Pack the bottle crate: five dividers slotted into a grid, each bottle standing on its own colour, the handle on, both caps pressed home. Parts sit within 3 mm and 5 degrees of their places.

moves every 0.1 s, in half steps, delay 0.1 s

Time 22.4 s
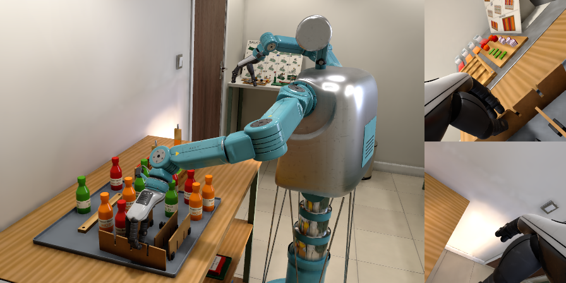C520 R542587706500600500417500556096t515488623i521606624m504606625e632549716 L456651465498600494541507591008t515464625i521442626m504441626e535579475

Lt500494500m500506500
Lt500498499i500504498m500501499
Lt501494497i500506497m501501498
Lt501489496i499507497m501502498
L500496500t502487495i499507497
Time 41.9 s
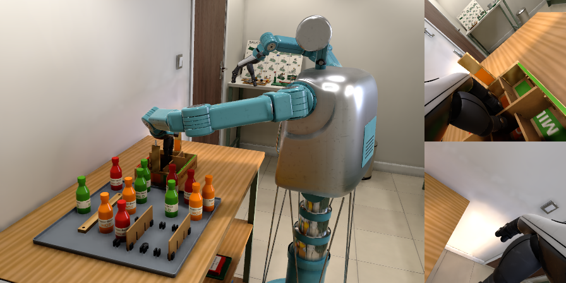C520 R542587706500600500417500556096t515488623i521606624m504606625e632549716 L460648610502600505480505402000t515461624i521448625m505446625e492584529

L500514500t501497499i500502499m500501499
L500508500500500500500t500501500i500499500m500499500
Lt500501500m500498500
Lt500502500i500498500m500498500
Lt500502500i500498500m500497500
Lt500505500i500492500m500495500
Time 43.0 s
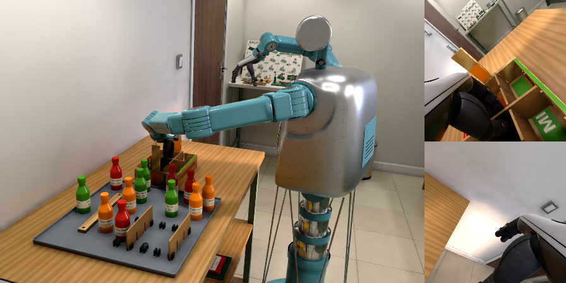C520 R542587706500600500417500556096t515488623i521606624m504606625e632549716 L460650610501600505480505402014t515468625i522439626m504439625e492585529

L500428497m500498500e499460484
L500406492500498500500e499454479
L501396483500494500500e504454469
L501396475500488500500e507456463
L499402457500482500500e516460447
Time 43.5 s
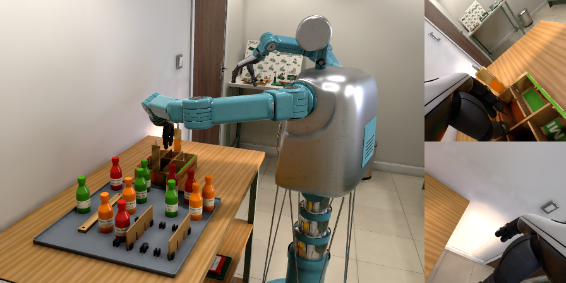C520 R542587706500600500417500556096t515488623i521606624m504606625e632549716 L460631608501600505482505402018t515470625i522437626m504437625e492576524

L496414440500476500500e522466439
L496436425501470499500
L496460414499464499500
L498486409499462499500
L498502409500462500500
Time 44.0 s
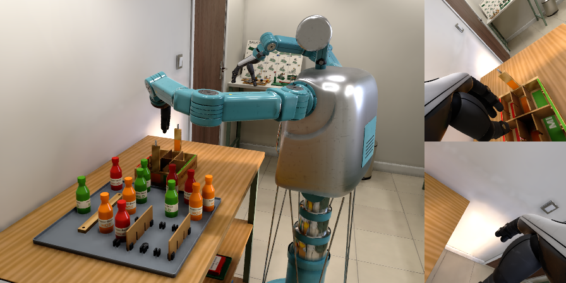C520 R542587706500600500417500556096t515488623i521606624m504606625e632549716 L459612592499600505506505400018t515470625i522437626m504437625e499569507

L496516408500464500500
L496524408500464500500
L496530408500462500500
L498530409500462500500
L498528409500462500500
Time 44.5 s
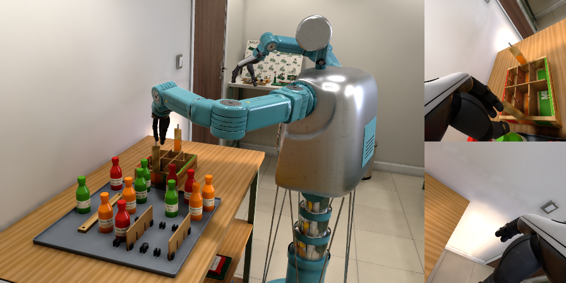C520 R542587706500600500417500556096t515488623i521606624m504606625e632549716 L458616565497600505543506410018t515470625i522437626m504437625e517572485

L496528408499462499500
L495528409499462499500e557508461
L496530411500464500500e556508467
L496530411500464500500e555510471
L496530408500462500500
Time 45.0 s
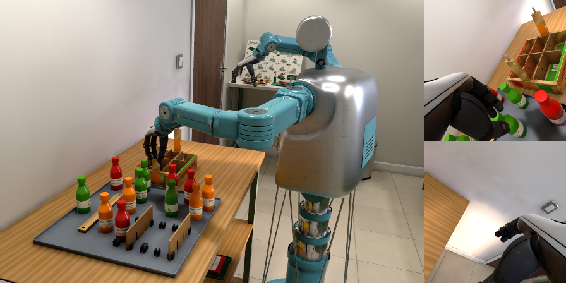C520 R542587706500600500417500556096t515488623i521606624m504606625e632549716 L457623543496600504569506428018t515470625i522437626m504437625e530573477

L496532408500462500500
L496536408499462501500
L498542409499462501500
L497548415500464500500
L498548433500472500500
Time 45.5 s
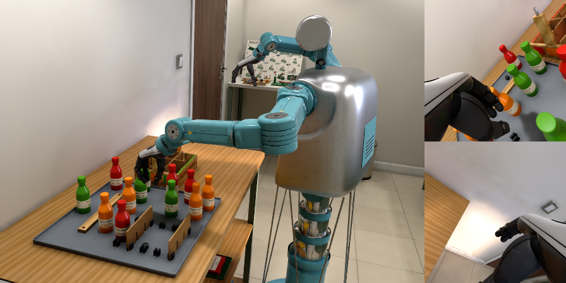C520 R542587706500600500417500556096t515488623i521606624m504606625e632549716 L456634516494600503591506459018t515470625i522437626m504437625e544574471

L499546455499482501500e509506497
L499528479499492501500e504506499
L499510493e500504500
hold
hold
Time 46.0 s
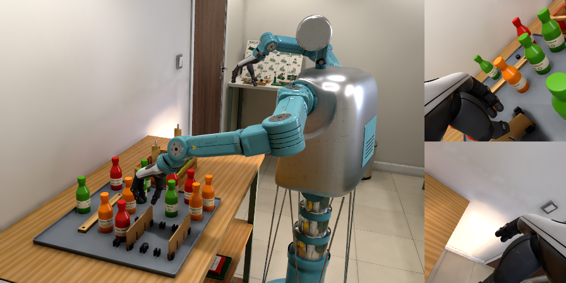C520 R542587706500600500417500556096t515488623i521606624m504606625e632549716 L456642508494600502595506469018t515470625i522437626m504437625e545574471

L500520503
L500540503500498497500t500495500i500504500m500502500
L501548501t500493500i500506500m500505500
L500544500500500500500
L500528500t500494500i499506500m500505500
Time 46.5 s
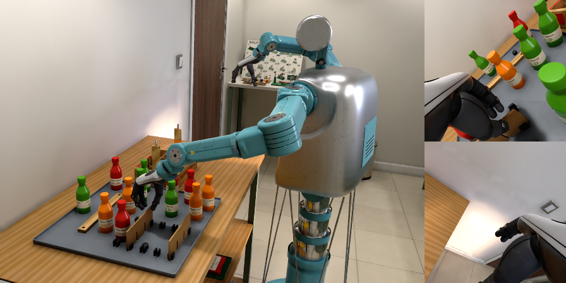C520 R542587706500600500417500556096t515488623i521606624m504606625e632549716 L456648508495600502595505470012t515466625i522440626m504439625e542575472

Lt500494500i499506500m500505500
Lt500494500i500506500m500505500
Lt500498499i500502499m500505500
Lt501495498i500504498m500501499
Lt501491497i499506498m500501499
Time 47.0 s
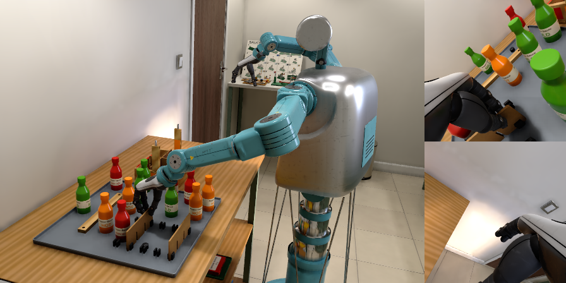C520 R542587706500600500417500556096t515488623i521606624m504606625e632549716 L456652508495600502595506470001t515462625i521446626m504446626e541575472

L500496500t501486495i499508497m500501498
L500476500i499509497m500503498
L501450501e521502494
L500420503
L501400507500502500500
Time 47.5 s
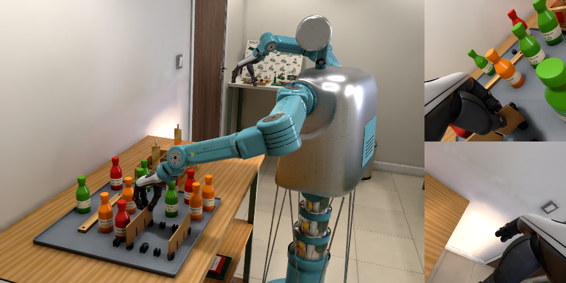C520 R542587706500600500417500556096t515488623i521606624m504606625e632549716 L456644508495600502595506470000t515460624i521446626m504445625e545575471

L502392514500506500500
L503392521500510500500
L506394533500514500500e496500501
L508400544499518499500e484504504
L511410561499524499500
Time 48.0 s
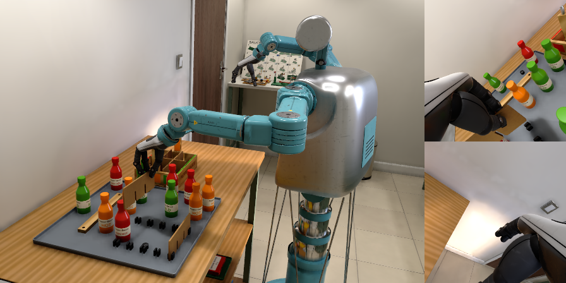C520 R542587706500600500417500556096t515488623i521606624m504606625e632549716 L457619513494600502593506464000t515460624i521446626m504445625e547573471

L513422575501530499500
L514442585501536499500
L517462591500538500500
L516480594500538500500
L516494594500538500500
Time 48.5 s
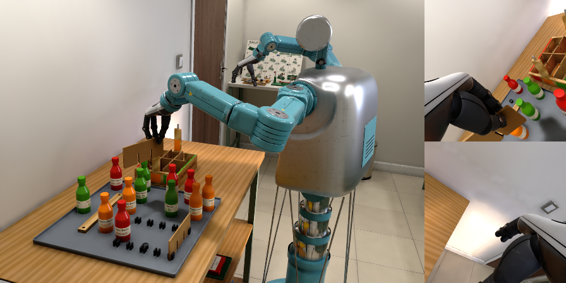C520 R542587706500600500417500556096t515488623i521606624m504606625e632549716 L461600536495600503577506436000t515460624i521446626m504445625e534572475

L516500594501538499500
L516504594501538499500
L518504595500538500500
L519504594500538500500
L518504593500538500500
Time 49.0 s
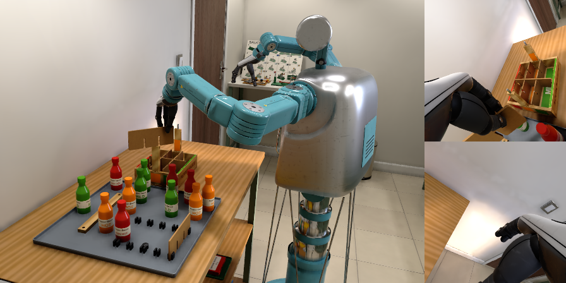C520 R542587706500600500417500556096t515488623i521606624m504606625e632549716 L465600558497600504553505415000t515460624i521446626m504445625e522570481

L516504594501538499500
L516504594501538499500
L516506594500538500500
L519508594501538501500e445496567
L519512594501538501500e449494572
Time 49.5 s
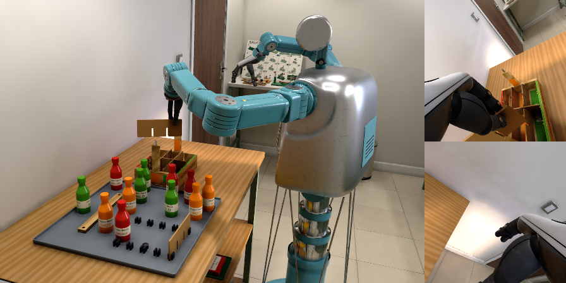C520 R542587706500600500417500556096t515488623i521606624m504606625e631549716 L470601583499600505520505402000t515460624i521446626m504445625e506570496

L516522594500538500500e452496578
L515536593500538500500
L515554587501536501500
L516570578503532500500
L513586561500526500500
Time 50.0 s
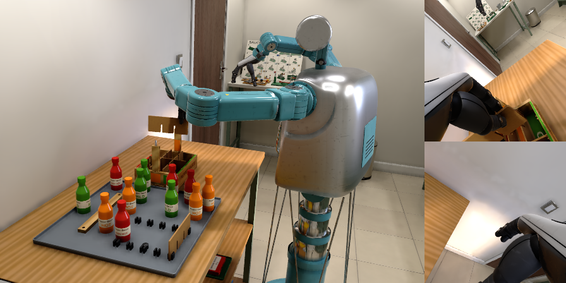C520 R542587706500600500417500556096t515488623i521606624m504606625e631549716 L475609608501600505485505401000t514460624i521446626m504445625e494571517

L508594544500518500500
L505588523
L503568509501504501500
L501538501
hold
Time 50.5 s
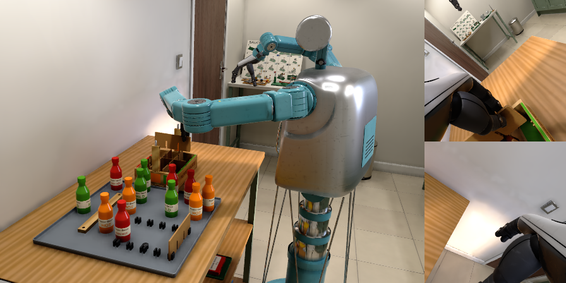C520 R542587706500600500417500556096t515488623i521606624m504606625e632549716 L477631618502600504471505404000t514460624i521446626m504445625e492581527

hold
hold
hold
hold
L499502501501496499500e500494497
L499502501504494496500
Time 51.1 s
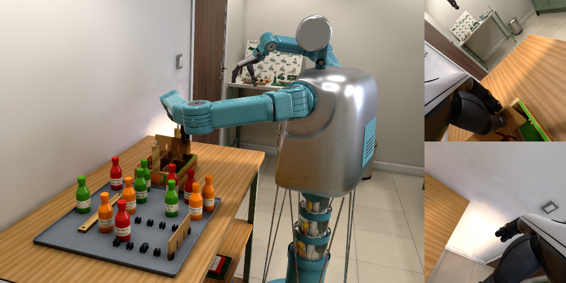C520 R542587706500600500417500556096t515488623i521606624m504606625e632549716 L477633618501600505472505404000t514460624i521446626m504445625e492581527

L499502499504494496500
L499506499503494497500
L500512500
L500520500
L500524500
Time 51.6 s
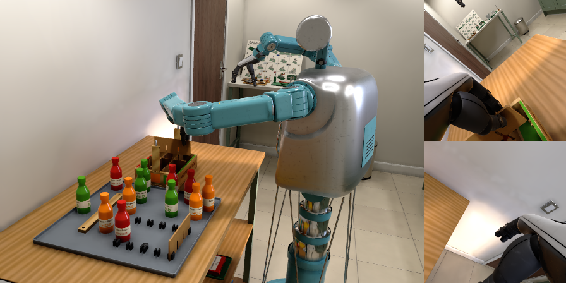C520 R542587706500600500417500556096t515488623i521606624m504606625e632549716 L477635618503600508476508403000t514460624i521446626m504445625e492582526

L500524500
L500522500
L500522500
L500514500
hold
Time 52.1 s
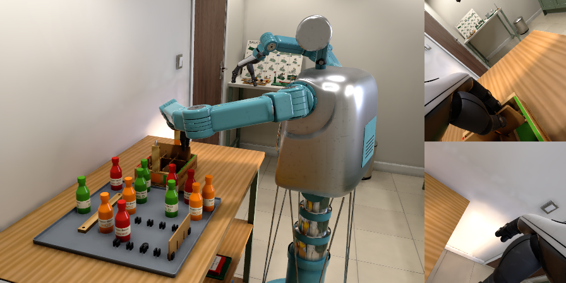C520 R542587706500600500417500556096t515488623i521606624m504606625e632549716 L477641618503600508476508403000t514460624i521446626m504445625e492585526

Lt502489496
hold
L500502500
L501514501
L501528501
L501536501
L500536500
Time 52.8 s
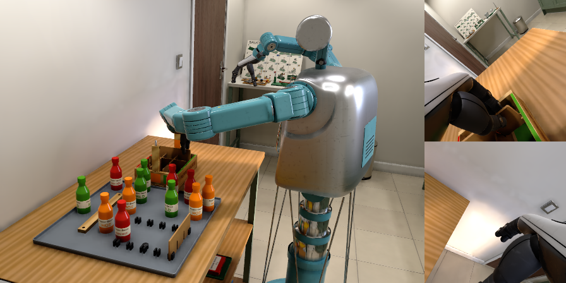C520 R542587706500600500417500556096t515488623i521606624m504606625e632549716 L477646619503600508476508403000t515460624i521446626m504445625e493587527

L500532500500500503500
L501524499t502491498i500507498
L500514500t501497499i500502499m500501499
L500506500t500501500i500499500m500499500
Li499498500m500498500
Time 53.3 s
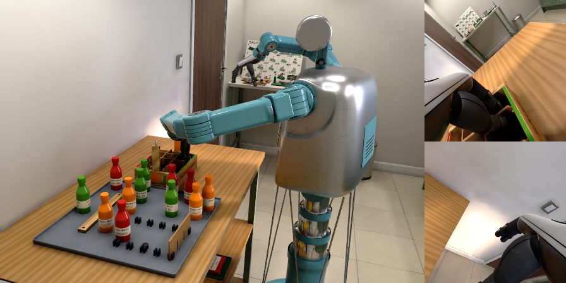C520 R542587706500600500417500556096t515488623i521606624m504606625e632549716 L477651619502600507476508403001t515461625i521446626m504444625e493590528

Lt500502500i500498500m500498500
L500500500t500502500i500498500m500497500
Lt500506499i500493499m500494500
Li500494499m500496500
Lt500504500
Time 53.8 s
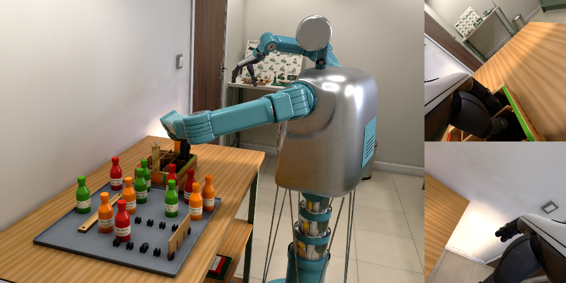C520 R542587706500600500417500556096t515488623i521606624m504606625e632549716 L477651619502600507476508403010t515465624i521441625m504439625e493590528

L500496500i500499500
L500480500t501500500
L500458497500498500500t501502500i500498500m500498500e496474490
L502434482500494500500i500498500e498460472
L500418462500488500500
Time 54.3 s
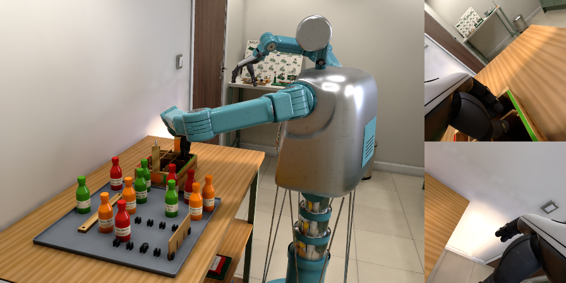C520 R542587706500600500417500556096t515488623i521606624m504606625e632549716 L477645618502600508477508403016t515469624i521438625m504437625e493587527

L501424434499480499500
L500440412499474499500
L501462398500470500500
L501476392500468500500
L501486390499468499500
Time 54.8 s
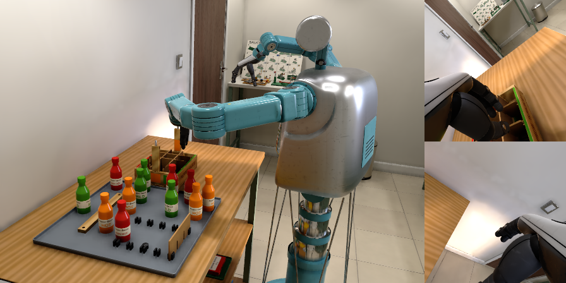C520 R542587706500600500417500556096t515488623i521606624m504606625e632549716 L477629597500600508498508400019t515470624i521437625m504436625e499578506

L501494390499468499500
L501498390499468499500
L501498390499468499500
L501498390499468499500
L501500390500466500500
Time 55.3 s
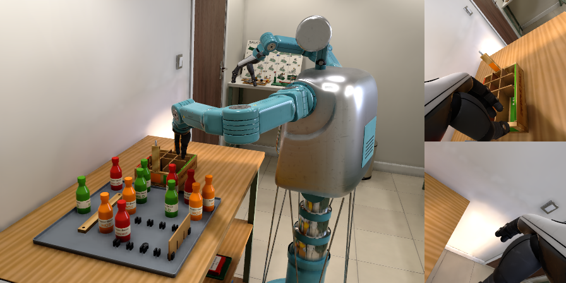C520 R542587706500600500417500556096t515488623i521606624m504606625e632549716 L477628568498600507528507404019t515470624i521437625m504436625e520572483

L501500390500466500500e591484454
L501498390499468499500
L501498390499468499500
L503500388497466500500
L501498390499466501500
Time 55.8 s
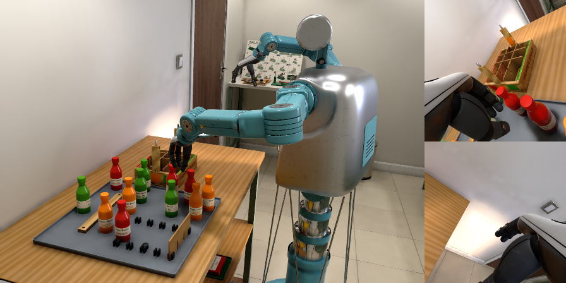C520 R542587706500600500417500556096t515488623i521606624m504606625e632549716 L478627535496600506558507419019t515470624i521437625m504436625e548567470

L501498390500468500500
L500500388499468499500
L500500388499466499500e558500498
L501500390499466499500e554504499
L501502390497468500500
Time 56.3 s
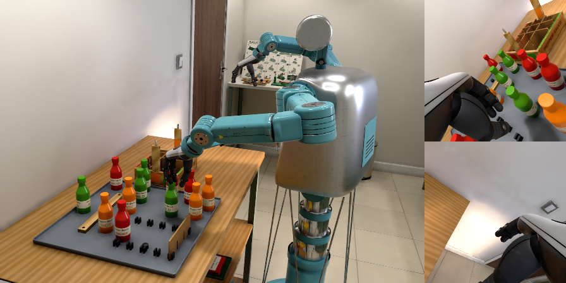C520 R542587706500600500417500556096t515488623i521606624m504606625e632549716 L478627508495600505578507438019t515470624i521437625m504436625e563565469

L501508390497468500500
L501518392500468500500
L501534398500468500500
L500548409499472501500
L501556436497482500500
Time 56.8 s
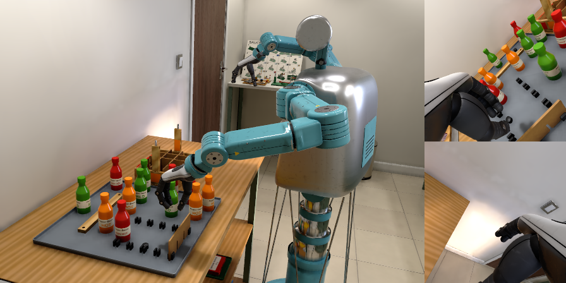C520 R542587706500600500417500556096t515488623i521606624m504606625e632549716 L478633480494600503593506463019t515470624i521437625m504436625e571568469

L498554466497490500500
L499534487
L500512497
L501502501500500500500
hold
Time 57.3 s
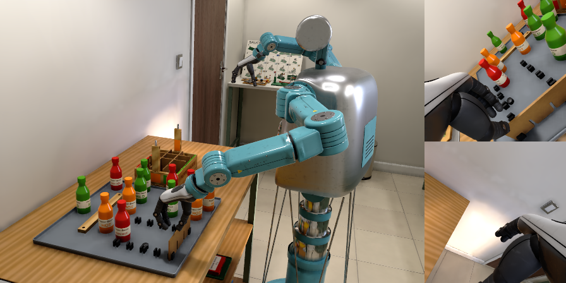C520 R542587706500600500417500556096t515488623i521606624m504606625e632549716 L478642473494600502595506470019t515470624i521437625m504436625e570572469

L499504501
L500520503
L501538504t500497500i500502500m500502500
L501548504t500495500i500504500m500504500
L500546503t500495500i500504500
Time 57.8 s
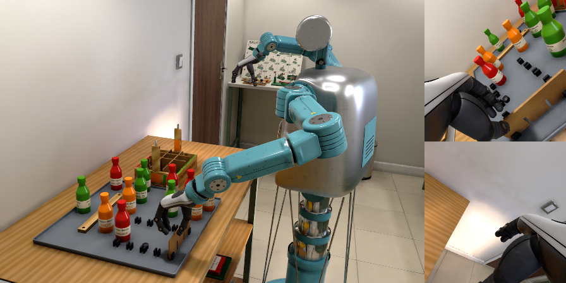C520 R542587706500600500417500556096t515488623i521606624m504606625e632549716 L478647474494600502595506470017t515469624i521437625m504437625e570573468

L500528500t500495500i500504500m500504500
Lt500496500i500504500m500504500
L500500500t500496500i500505500m500504500
Lt500496500i500505500m500505500
Lt500496500i500505500m500505500
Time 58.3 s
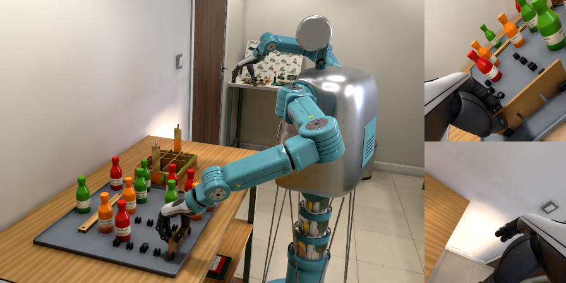C520 R542587706500600500417500556096t515488623i521606624m504606625e632549716 L478652474494600502595506470003t515462624i521444625m504443625e568576468

Lt499500500i500501500m500505500
L500496500t500496499i500502499m501500500
L500478500t501491497i500504498m501500499
L500452500t501487495i500506497m501501498
L498424504500502500500t501489496m500503498
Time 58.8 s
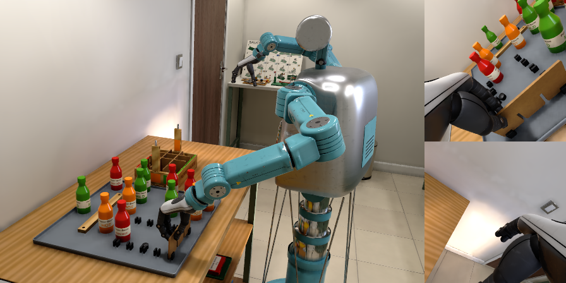C520 R542587706500600500417500556096t515488623i521606624m504606625e632549716 L478649474494600502595506470000t516461625i521446625m504445625e569575468

L498406510501504499500i499507497m500504498
L496398520501506499500
L492400529500510500500
L487406545500516500500
L484414559500522500500
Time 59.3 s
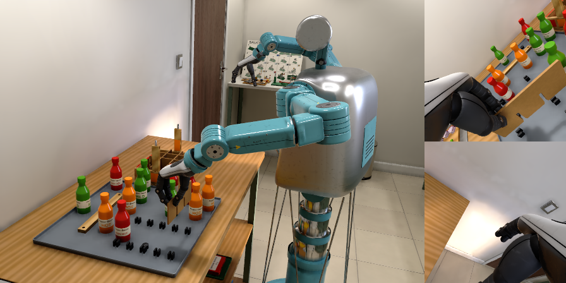C520 R542587706500600500417500556096t515488623i521606624m504606625e632549716 L477624479494600502593506464000t516460624i521446625m504445625e572565469

L479426574500526500500
L477440584501530499500
L474456592501534499500
L472470599500536500500
L472480602501536501500
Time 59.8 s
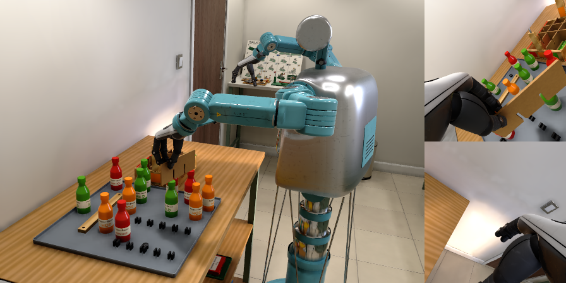C520 R542587706500600500417500556096t515488623i521606624m504606625e632549716 L471607501496600503580505440000t516460624i521446625m504445625e563561469

L472486602501536501500
L472488602501536499500
L471488604500536500500
L471490604500536500500
L471490604500536500500
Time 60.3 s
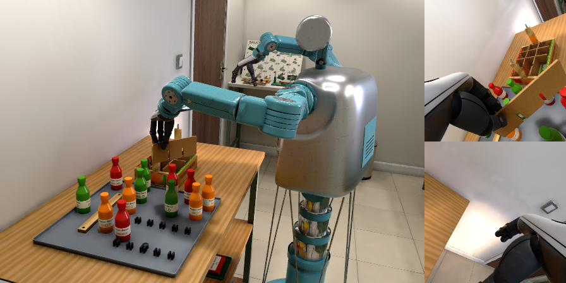C520 R542587706500600500417500556096t515488623i521606624m504606625e631549716 L464603528497600504556505417000t516460624i521446625m504445625e542564472

L471488604501536501500
L474488604501536501500
L474488604500536500500
L471488604500536500500
L471490604500536500500
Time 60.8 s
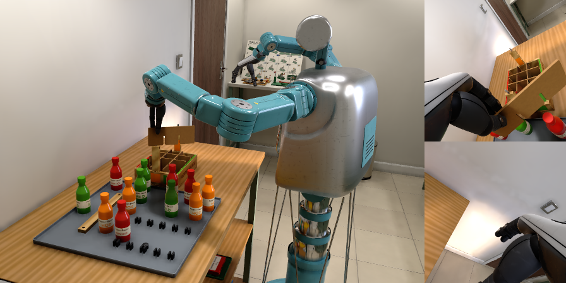C520 R542587706500600500417500556096t515488623i521606624m504606625e631549716 L457600556499600505526505403000t516460624i521446625m504445625e517570485

L471492604501536501500e420514593
L474500604501536501500e429508599
L472510602499536501500e438506607
L474528598499534501500
L476546591500532500500
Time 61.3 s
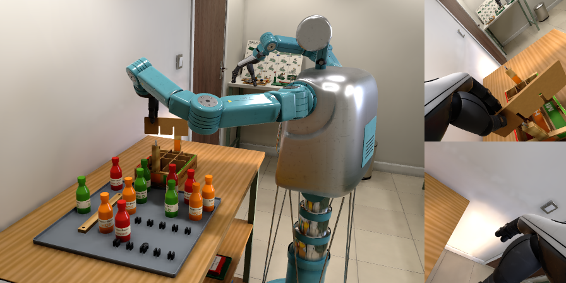C520 R542587706500600500417500556096t515488623i521606624m504606625e632549716 L448602586501600505489505401000t516460624i521446625m504445625e494575517

L480568576500526500500
L484584559501520501500
L489596541500514503500
L493598525500510503500
L495586513
